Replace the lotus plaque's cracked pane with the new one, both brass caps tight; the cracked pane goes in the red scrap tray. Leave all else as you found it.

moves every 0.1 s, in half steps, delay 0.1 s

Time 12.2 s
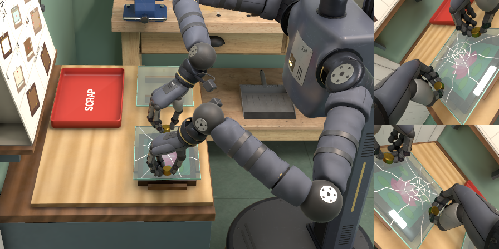C537 R494760593500600501416501446016t516532624i521564625m504562625r488557622l472559609e505698689 L496761549501600500598499481015t514467623i521436625m504438625r488443622l472441609e580742503

R497496501497410501500t500519494i500487496m501494498 L497496501500410500500t504476490i499517494m500509496
R497496501497420501500t500521492i500485495m501494497 L498496499500420500500t503477491i499516494
R497498501497432501500t500515495i500490497m501496498 L498498499500432500500t502486495i500510497m501505498
R499496502497454501500t500504499i499498500m500499500 L498496499498456499500t500497499i500503499m500501499
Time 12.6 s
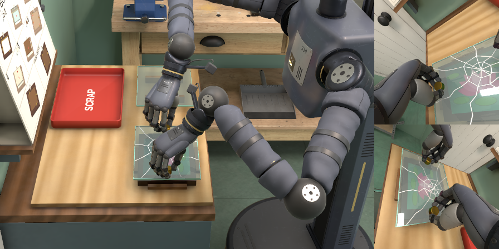C537 R494760594501600501465501406015t516532624i522563625m504562625r488557622l472559609e505699696 L496760550500600501590500543015t515467623i521436625m503438625r488443622l472441609e570746509

R500496500497486501500t500499500i499502500m499501500r500501500l500501500 L498498499498486499500t500501500i500499500m500499500r500499500l500499500
R500498500500528500500t500497500i499502500m499502500r500503500l500503500 L500498500498528499500t500501500i499497500m500498500r500497500l500497500
R500498500500558500500t500497500i499503500m500503500r500504500l500504500e501482489 L503498499500560500500t501502500i500496500m500496500r500496500l500496500
R501500498500572500500t500497500m500503500r500504500l500504500 L501500498500574500500i500496500m500496500r500496500l500496500
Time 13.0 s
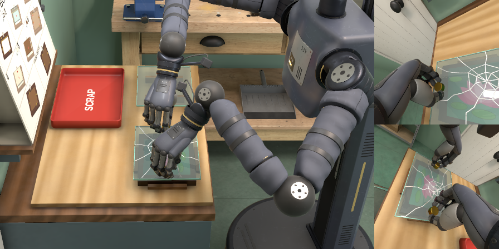C537 R493760594500600500463501407021t516530624i521567626m503564625r488559622l472561609e505698695 L496760550500600500591500541020t514471624i521434625m503436625r488441622l472439609e573745507

R501500498500584500500i500502500 L501502498501584498500t500502500i500499500r500497500l500497500
R500500500500596500500t500498500i500500499m500502500r500507500l500507500 L500502500501596498500t500502500r500493500l500493500
R500500500500602500500 L501500498500602500500e530474477
R501500498502606501500t499499500m501501500 L501500498500604500500m501500500
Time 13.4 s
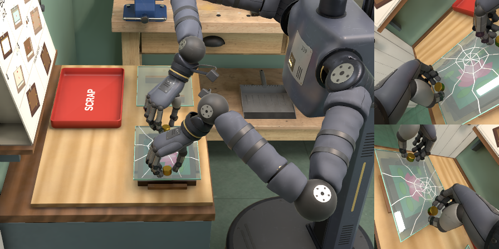C537 R493760594501600500415500447025t516527624i521568625m503567625r488565622l472567609e505695684 L496760550500600499598500478025t514473624i521432625m503433625r488435622l472433609e581740502

R501500498502608501500 L501500498503606499500
R500500500502610501500 L498502499503608499500
R502500501500612500500t500504500i501497500m500496500r500495500l500495500 L497500501502612501500t501497501i500504500m500504500r500504500l500505500
R502500501501616498500t500505500i501496500m500495500e517540408 L499500502500616500500t501496501i500505500m500505500r500505500
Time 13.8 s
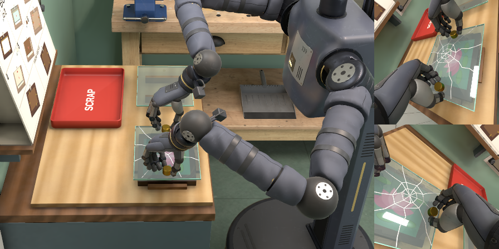C537 R493760594499600499403500523026t515526624i520568625m504567625r488568622l472570609e507696664 L496760549500600500554500416025t514473624i521432625m504433625r488432622l472430609e574739504

R502502501501612498500t501500500m500495500r500495500l501495500 L499500502500614500500i500505500m500505500r500505500l500505500
R502502501501578498500t501499500i500496500 L499500502500578500500t501493498i500504499m500501499r500506500l501505500
R502502501501528498500t501509498i499498499m500499499r500496500l500497500 L499500502500528500500t501479493i500510497m500504498
R502500501501462498500t502524493i499491497m500496498l500497500e491500522 L502500501497460501500t501470487i499514494m500506497
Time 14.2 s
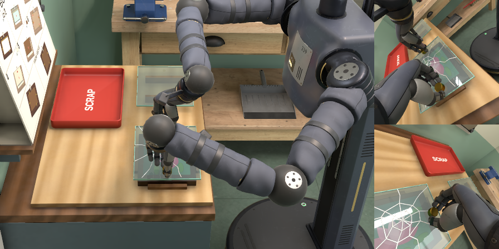C537 R493760593500600500437500578021t515527624i521563625m504562625r488562622l473564609e510702653 L496760549500600501491501400018t517470625i521437625m504437625r488439622l472437609e562738511

R502500501500408500500t504534486i499486494m500493496 L502498501497408501500t501474489i499513495l500501500
R501498503500384500500t503532486i499483494m501492496 L501498503499384502500t501478492i499513496r500502500l500502500
R499498506500382500500t503532485i499482493m501491496e479482599 L498496504500382500500t501481494i499513496m501507498
R497498505500386500500t502530486 L498496504502388501500t502478492i499515495m501508497
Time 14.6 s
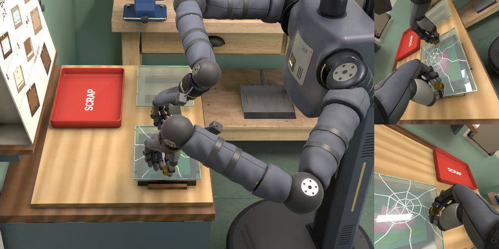C537 R494760593500600500403500525015t516533624i521564625m504562624r488559622l473562609e506699669 L496760549500600499553499415015t515467624i521436625m504437625r488442622l473439609e577739503

R497498505500390500500t501528488i500483494 L498498504502392501500e536506487
R497498505500392500500t500525489i500484494m500492497 L499498502500392500500t502480493i499512496m500507498
R496500503498392499500t499523491i500485495m500493497 L498498499500392500500t501483494i499510497m500506498
R497500501498396499500t499519493i499489496m501494498 L498498499500396500500t501486495i499509497
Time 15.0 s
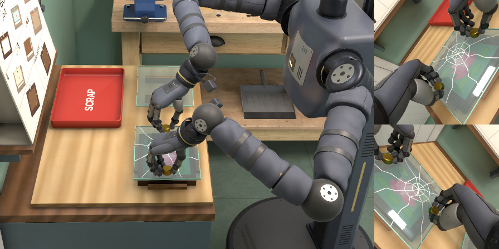C537 R494760594500600501415500448015t517533624i521564625m504562624r488559622l473561609e504700688 L496760550501600500598499478016t515468624i521437625m504437625r488443622l473440609e580741502

R497498501498408499500t498517494 L498498499499408502500t501488496m501505498
R497498501498416499500t498516494m501495498 L499498497500416500500
R497498501497428501500t499511497i500492498m500496499e502508519 L499498497500428500500t501492498i500505499m500503499
R497498501497452501500t500503500i500498500m500499500 L499498497500452500500t500498500i500501500m500501500
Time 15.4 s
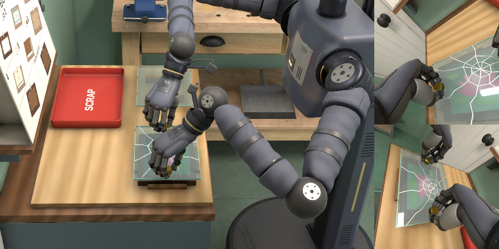C537 R494760594500600501464501407016t516532624i521564625m504562625r488559622l473561609e505702696 L496760550500600500590500543016t515469624i521437625m504438625r488443622l473440609e570744509

R500498500498486499500t501499500i500501500m500501500r500501500l500501500 L500498500500488500500t500500499i500498500m499499500r500499500l500499500
R500500500500530500500t500498500i500502500m500502500r500503500l500503500 L501498498500530500500t500501500i500497500m500497500r500497500l500497500
R500500500500562500500t500497499i500503499m500503499r500504500l500504500e501480489 L501500498498562499500t500502500i500496500m500496500r500496500l500496500
R503500499500576500500i500502500 L503500499500576500500t500501500r500496500l500496500
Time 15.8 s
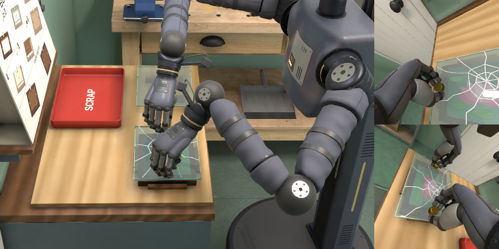C537 R493760594500600500463500407021t517530624i521567625m504564625r488561622l473563609e505700696 L496760550500600500591500541021t515472624i521434625m503436625r488441622l473438609e573743507

R501500498500586500500i500501500 L502500501500588500500i500499500r500498500l500498500
R498500499500596500500t499498501i500499501m500501501r500505500l500505500 L499500502500598500500t500501500r500494500l500494500
R501500498500602500500t499498501m500501501 L500500500502604501500r500494500e531474478
R501498498500606500500 L500500500503606499500
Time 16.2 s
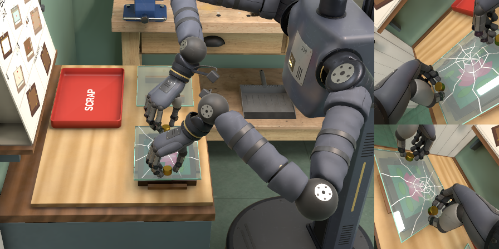C537 R493760594500600500414500449025t516527624i521568625m504566625r488566622l472568609e505697684 L496760550501600499597499477024t515472624i521433625m504433625r488435622l473433609e581739501

R501498498500608500500 L500500500502608501500t500501500l500498500
R500500500500610500500 L499500502502610501500
R500502500501612498500t499505500i500494500m500495500r500495500l500495500 L498500499502612501500t500495500i500505500m500505500r500505500l500505500
R502502501501616498500 L498500499502616501500t500495500l500505500
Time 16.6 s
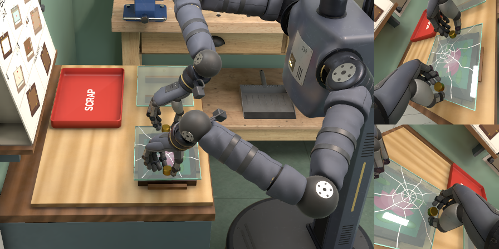C537 R493760594499600499403500525026t516526624i521567626m504567625r488568622l472570609e507698664 L496760549500600499552499415025t515473624i521433625m504433625r488432622l473430609e574738504

R503502499501610498500t500501500i500499500m500500499r500493500l500494500 L499500502500610500500i500505500r500505500l500505500
R502502501503574499500t502510497i499497498m500500499l500496500 L499498502500574500500t501490497i499505498m501501499r500505500l500504500
R502500501503522499500t503519494i499492497m500498499 L499498502500522500500t502476491i499512495m501504497
R501498503500456500500t504528489i499486495m500494498 L502500501498454499500t502471488i499514494m501506497r500502500
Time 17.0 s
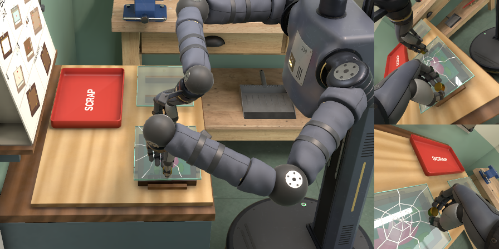C537 R493760593500600500437500578020t514529624i521563625m504564624r488560622l472563609e510702653 L496760549500600501491501400018t516470624i521436625m504438625r488439622l472437609e562737510

R501498503498404499500t505534485i499482493m500493497 L501498503497404501500t501478492i499512496m500505498
R500498504500384500500i499481493m501493497 L501498503499384502500t502475490i499515495m500506498
R497498505500382500500i499479492m501492497r500498500l500498500 L498498504499384502500t503472488i499517494m500508497
R497498505500384500500t504531486 L498498504500388500500t503473488
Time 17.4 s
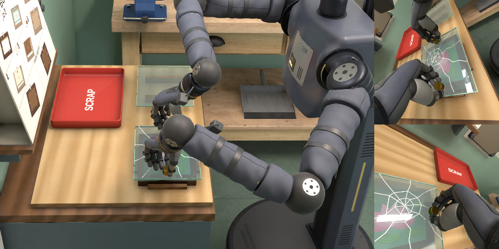C537 R494760593500600500403500524015t515533623i520564625m504562624r488560622l472562609e506697669 L496760549500600499555499416016t515467624i521436625m504437625r488440622l472438609e578739502

R498498504500388500500t503528488i500481493m500494498 L498498504502392501500t503474490i499517495m501509497r500502500l500502500
R498498504500390500500t502525490i500484495m500495498 L496498503502392501500t502476491i498516495m501508497e509508500
R497498501498390499500t501522492i500486496m500496499 L497498501500392500500t502477491i498514495
R497498501498396499500t500520493i500487496 L497498501500398500500t502481493i498512496m500506498
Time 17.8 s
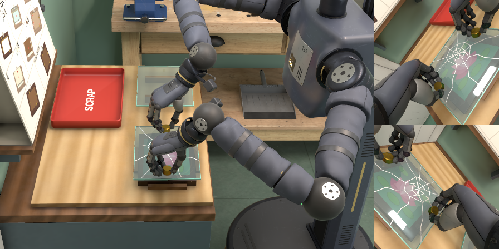C537 R494760594500600501415500447016t516533623i521564625m504561624r488558622l472560609e505697688 L496760550500600500598500480015t515467624i522437625m504437625r488442622l472440609e580740502

R499498502498408499500t500518494i500486495m500497499 L498498499500410500500t502484495i499510497m500504499
R500498500497418501500t500515495i500488497 L499498497500418500500t502486496i500509498
R498498499497430501500t500509497i499493498m500498499 L499498497498430499500t501491498i500506499m500503499
R500498500497454501500t501502500i500499500m500499500 L500500500498454499500t500497499i500502499m500501499
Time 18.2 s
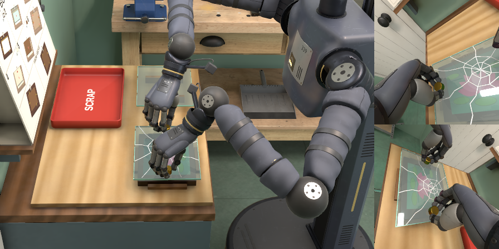C537 R494760594500600501464500407016t514532623i522564626m504562625r488558622l472560609e505700696 L496760550499600501590501543016t515468624i522436626m504437625r488442622l472440609e571744508

R500498500498486499500t501499500i500501500m500501500r500501500l500501500 L500500500499486497500t500500499i499499500m500499500r500499500l500499500
R500500500500526500500t500498500i500502500m500502500r500503500l500503500 L501500498499528497500t500501500i499497500m500497500r500497500l500497500
R502500501500558500500t500497500i500503500m500504500r500504500l500504500e498508495 L501500498498560499500t501503500i500496500m500496500r500496500l500496500
R503498499500572500500m500503500r500504500l500504500 L503500499500574500500t500502500r500496500l500496500
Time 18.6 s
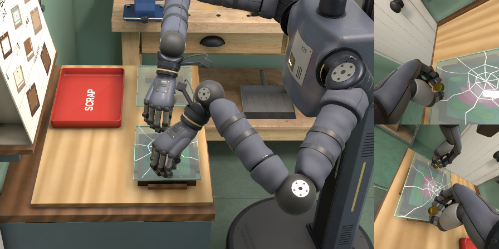C537 R493760594500600500463500407020t515530624i522567626m504564625r488560622l472562609e505701696 L495760550500600500591500541021t515471624i521434626m504435625r488440622l472438609e573743506

R501500498500584500500t500498500i500502500l500502500 L502500501501586498500i500499500m500499500
R499498497500596500500t500498500i499500500r500506500l500506500 L500500500501596498500t500502500r500493500l500494500e548470466
R501500498500602500500i499499499m500501500e498494420 L501500498502602501500r500494500
R501500498500606500500 L501500498502604501500r500496500
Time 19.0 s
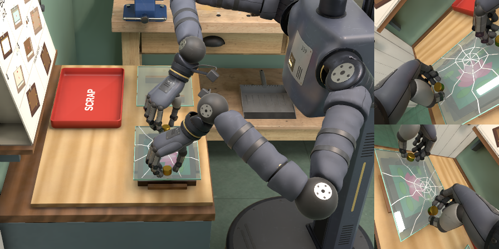C537 R493760594500600500415500447025t515528624i521569626m504566625r488565622l472567609e504700685 L496760550501600499598499479025t515473624i521433626m503433625r488434622l472433609e582738500

R500500500502608501500i500499500 L500500500502608501500m500499500
R500500500502608501500 L497500501502610501500
R502502501501610498500t500503500i500497500m500497500r500495500l500495500e520494398 L498500499502610501500t500496500i500505500m500504500r500505500l500504500
R502502501501616498500i500494500m500496501 L500500500500616500500i500506500l500505500
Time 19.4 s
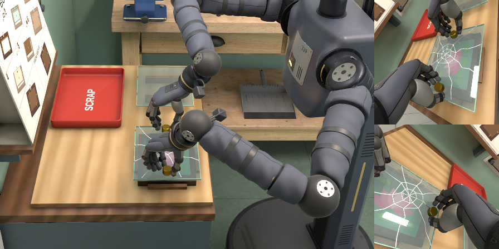C537 R493760593500600499403500523026t515527624i521568626m504567625r488568622l472570609e507700665 L496760549500600500554500416026t515474624i521433626m503433625r488432622l472430609e574738503

R502498501503614499500t500501501r500495500l500495500 L500498500500614500500t500496500m501505500r500505500l500505500
R502500501503578499500t501503500i500499500m501501500r500496500l501496500 L499498502500578500500t501495499i500504499m501501500r500506500l500506500
R502502501501536498500t502516495i500494497m501498498 L499500502500536500500t502480494i499511496m501504498
R502500501500510500500t504529489i499487495m501495497 Lt503468486i499517493m500507496
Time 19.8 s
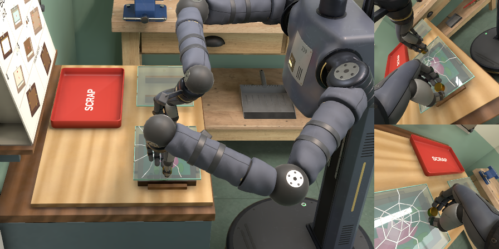C537 R493760594500600500438500578021t514527625i521563626m504564625r488561622l472563609e510703653 L496760549500600501491501400019t516471624i521437626m504437625r487440622l472438609e562736510

Rt504534485i499483493m500492497 Lt502471488i499516494m500506497
R499500502500500500500t505532485i499480492 Lt502476491m500506498r500502500l500502500
Rt505533484i499477491m500492497r500498500l500498500 Lt502475491i499518494m500507498
R498498504500492500500t505531486i499479492 L500498504500492500500t502480493i499515495m500506498
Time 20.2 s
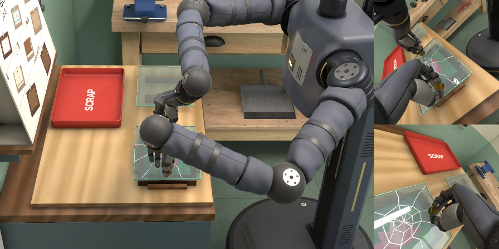C537 R494760593500600500439500580015t514533623i521564625m504561624r488560622l473562609e510703652 L496760549500600500489500401015t515468624i521437626m504438625r488442622l472440609e562736511

R497498505500450500500t504528489i500480493m500494498 L500498504498452499500t501486496i500511497m500504499
R497498505498406499500t504526490i501483495 L500498504498406499500t501487496i500509497m501502499
R497498505498386499500t504523491i501485495m501496499 L501496503499386502500t501491498i500507498m501501500
R498500504500384500500t503519493i499488496m501498499 L499498502501386503500t502494499i500505499m500501500
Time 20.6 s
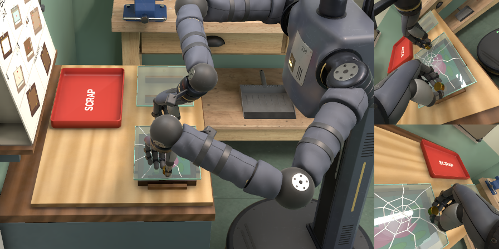C537 R494760593500600500411500546015t514532623i522564625m504560624r488558622l473561609e507699664 L496760549501600499533499406016t513469624i521438626m504438625r488443622l472441609e573738504

R497500501500388500500t503515496i499490497m501499500 L499498502502390501500t503493498
R497500501500390500500t502513496i499491497 L499498502500392500500
R499500502500390500500i499489496 L499498502500394500500t503494498
R499500502498390499500i499489497 L499498502502394501500i499505499
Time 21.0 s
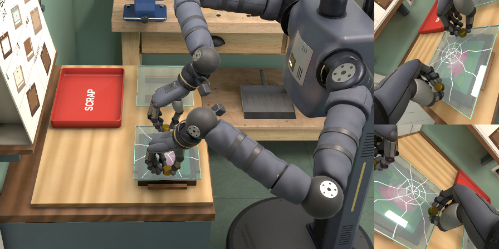C537 R494760594500600501405500468016t514531624i522564625m504561624r488558622l473560609e505697683 L496760550500600499591499458017t514470624i522437626m504437625r488443622l472441609e582737500

R499500502498396499500t503516495i499488496e503502578 L500498500502396501500t503493498i499505498
R500500500497408501500t503521493i499485495m500496498 L500498500500408500500t503490498i499507498
R500500500497418501500i499484495 L500498500498420499500t503489497m501503498
R502500501498426499500t502518494i499486496r500499500l500499500 L500498500498426499500t502490498m500503499
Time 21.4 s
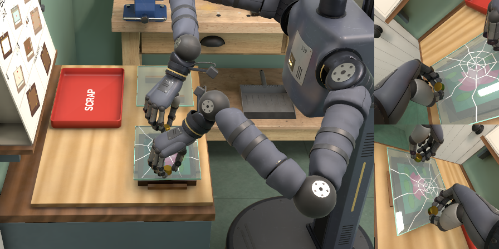C537 R493760594500600501449500414016t515532624i521564625m504561624r488558622l473560609e505698695 L496760550500600501596500527017t514469624i521437626m504437625r488443622l472441609e574740505

R500498500498448499500t501507498i499495499m500499500r500499500 L500498500498448499500t500497499i500503499m500501500
R503500499498474499500t501499500i500501500m500501500r500501500l500501500 L500498500499476497500t500501500i500499500m500499500r500499500l500499500
R503500499500516500500t500497500i500502500m500502500r500503500l500503500 L501498498499516497500t500502500i500498500m500498500r500498500l500498500
R503500499502552501500t500497500i500503500m500503500r500504500l500504500e501484494 L501500498500552500500t501503500i500497500m500496500r500496500l500496500
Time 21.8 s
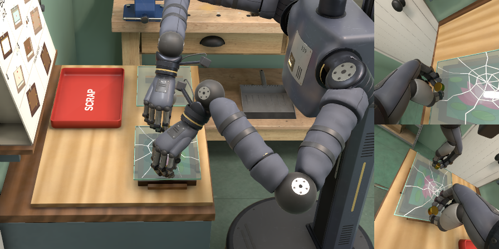C537 R493760594501600500476500403019t515530624i521566626m504562624r488558622l473560609e505700696 L495760550500600500585500553020t514471624i522436626m504437625r488443622l472441609e570741508

R503498499502570501500l500503500 L503500499500570500500t500503500i500497500r500496500l500496500
R501500498500582500500 L503500499500580500500t500502500
R497500501499592502500i500499500r500501500 L500502500501592498500i500498500m500499500r500492500l500492500
R498500499499600502500i500499500 L500500500501600498500t501500500e537476476
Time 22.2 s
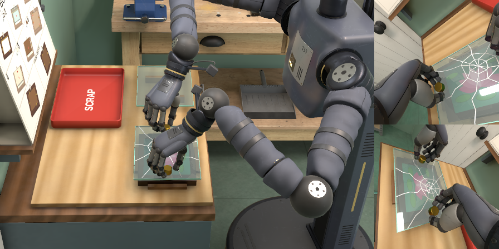C537 R494760594501600500430501429023t515528624i521568626m504564624r488562622l473564609e505697690 L496760550500600500600500503026t514474624i522433626m504433626r487439622l472436609e580738501

R501498498500604500500t500499500m500502500r500506500l500506500 L501500498500604500500
R500498500502608501500m500502501 L499500497502606501500
R500500500502610501500t500498501m500502501 L498500499502608501500i499501499
R500500500500610500500t500500501i500497500m500500501r500497500l500498500 L498500499502610501500t500498500i499504499m500502499r500502500l501502500
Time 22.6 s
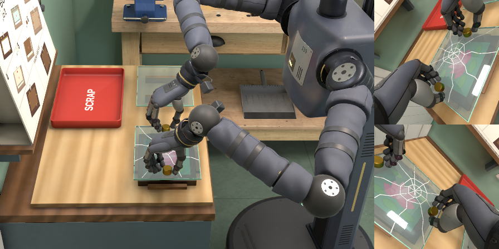C537 R493760594500600500400500497024t514527624i521567626m504566625r488567622l473569609e506696671 L496760550501600499574499433026t515474624i522432626m504433626r487432622l472430609e579736501

R500500500501614498500t501504500i500494499m500496500r500495500l500495500e517528408 L500500500500616500500t500495501i500506500m500506500r500506500l501506500
R502500501501618498500t501506500i500495500m500495500l500495500 L499500502500618500500t500495500m500505500
R502502501503590499500t501506499i500497499m500499500r500496500l500495500 L499498502500590500500t500498500i500501500m500501500r500505500l500505500
R502502501503546499500t502514496i499494498m500499499 L499498502500546500500t501492497i500503498m500500499r500504500l500504500
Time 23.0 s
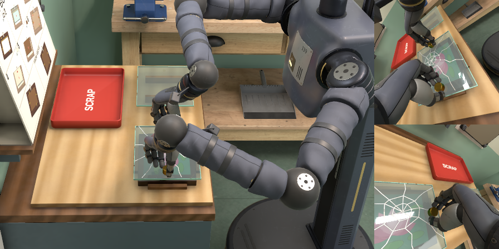C537 R493760594500600499430500571020t514528625i521563626m504563625r488563622l472565609e510701654 L496760550500600500501500400019t515471625i521437626m504438625r487437622l473435609e563736509

R501500503500482500500t503523492i499489496m500497498e495506511 L502500501498482499500t501483494i499507497m500502498
R501498503500420500500t504524491i499488496e480496557 L502500501498420499500t501479492i499511496m501504498
R498498504500390500500t503524491i499486495m500495498r500498500l500498500 L501498503499390502500t502478492i499513496m501504498
R497498505500384500500t503523492i499485495 L500496504499386502500
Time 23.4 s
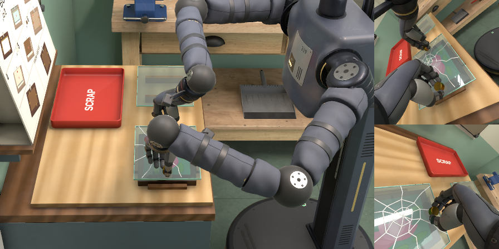C537 R494760593500600500414500551016t515532624i521563625m504562624r488560622l472562609e507701662 L496760549501600500527499404016t515468623i521436625m504437624r487441622l473438609e573737504

R497498505500388500500 L500496504500390500500t503479492i499514495m500506498r500501500l500501500
R498498504500392500500 L498498504502394501500
R498498504498394499500t501522492i500486495m500497499 L498498504502398501500e521504493
R498498504498392499500t501520493m500498499 L498496504500396500500
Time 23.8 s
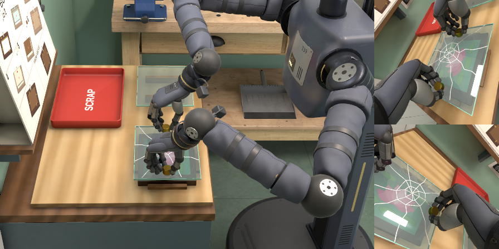C537 R494760593500600501403500475016t516532624i521563625m504561624r488559622l472560609e505699682 L496760550500600500588500452015t514468623i521437625m504438624r487441622l473439609e582736500

R499498502498392499500t500518494i500487496 L497498501500394500500i499514496
R499498502497400501500t501517494i499488496 L497496501499402502500
R499498502497410501500m501498500 L498496499500412500500
R499498502497418501500t501515496i499489497 L498498499500418500500t504481494i499512496
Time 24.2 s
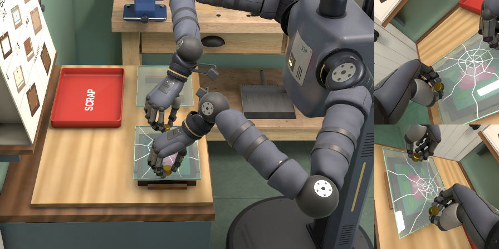C537 R494760594501600501445501417016t515532624i522563625m504562624r488559622l472560609e505701695 L496760550500600500598500522016t514468623i521437625m504438625r488441622l473439609e575739504

R500498500497438501500t500507499i500495499m500499500e502504514 L498498499498438499500t502491498i500506498m500502499
R500498500497466501500t500499500i501500500m499500499 L498498499498466499500t500501500i500499500m500499500
R500498500500508500500t500498500i500501500m499501500r500502500l500502500 L501498498499508497500t500501500i500498500m500498500r500498500l500498500
R500500500500548500500t500497500i500503500m500503500r500504500l500504500e500490496 L501498498499548497500t500502499i500497500m500497500r500496500l500496500
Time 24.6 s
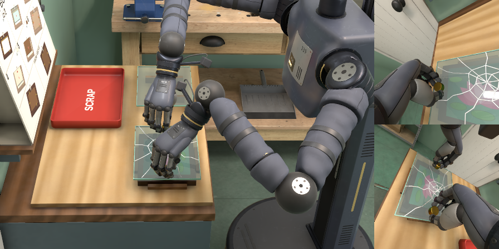C537 R493760594500600500477500403018t515530624i523564626m503562624r488559622l472560609e505701696 L495760550499600500584501554019t513470624i521436625m503437625r488441622l473439609e569741508

R502498501500570500500m500503500r500504500l500504500 L503500499499570497500i500497500m500497500
R503498499500580500500m500501500 L503502499501582498500i500498500m500499500
R500500500500592500500 L501502498501592498500t500501500m500499500r500497500l500498500
R499500497500600500500t500498500m501500500r500502500l500502500 L501502498500600500500t501502501r500494500l500494500e540472473
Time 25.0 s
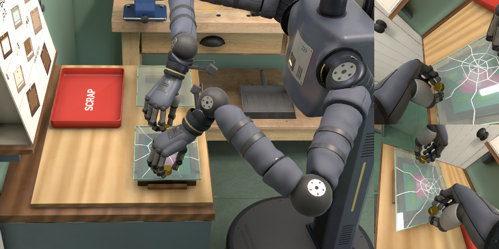C537 R494760594500600500431500427023t515528624i522567626m503565624r488563622l472564609e505698690 L496760550500600500600500504023t514471623i521433625m503434625r487438622l473436609e580737501

R499500497500602500500i499500500m500501501r500505500l500506500 L501500498500602500500l500495500
R500498500502602501500m500502501 L499500497502602501500m500499501
R502500501502606501500 L498500499503604499500
R500500500502610501500m500502500l500501500 L497500501501608498500
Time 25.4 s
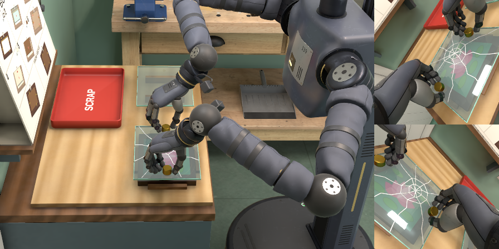C537 R493760594500600500400500493025t514527624i522567626m503566625r487567622l472570609e506697672 L496760550500600499576500436025t515473624i521433625m503433625r487432622l472430609e580735500

R501502498501614498500t501502500i499498499m501500500r500495500l500494500 L500500500500614500500t500496500i500505500m501505500r500506500l500505500
R503500499501618498500t501509498i499494498m501497499r500493500l500492500 L500500500502620501500
R504502502501596498500t502518496i499490498m500495499 L499500502502598501500t500496501i500505500m500505500
R502500501500554500500t503525492i500488497m500493498 L499500502500556500500t501497499i500502499m500501499r500505500l500505500
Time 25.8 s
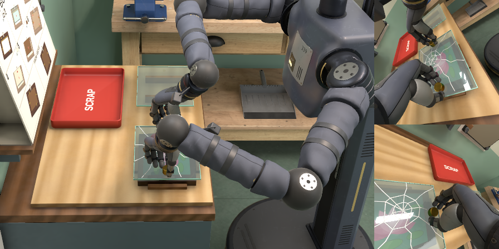C537 R494760593500600500427500569021t514529624i521564625m504565625r487562622l472564609e510702654 L496760550500600501504501400020t515471624i521436626m504437626r487437622l472435609e564735509

R499500502500496500500t504524491i500488496 L501500503498494499500t501487496i500507498m500502499
R498500504500432500500t505524491i499486495m500495498r500498500l500498500 L502500501497430501500t502478492i499511496m500504498
R498500504501394498500t505523492 L502498501497394501500t502477492i499512496m500505498
R497498505501386498500 L501498503500386500500i499512496
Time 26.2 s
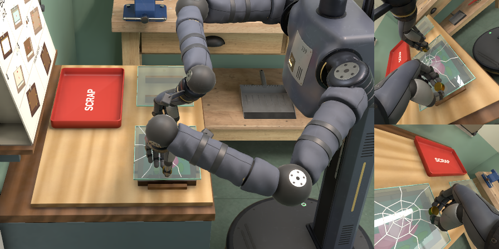C537 R494760593500600500416500555016t514532623i521564625m504562624r487560622l472561609e508699661 L496760549500600500523500403016t513468623i521437625m504438625r487441622l472439609e572736504

R497500505500388500500i500485495 L498498504502388501500t505478492i499515495m501508497r500502500l500502500e567486464
R498500504500390500500m501497499 L498498504502394501500
R499500502500392500500 L499498502500398500500i499514496m500507498e525500490
R497500501498394499500t502521492i499486495 L499498502500396500500t504480493i500513496m500506498
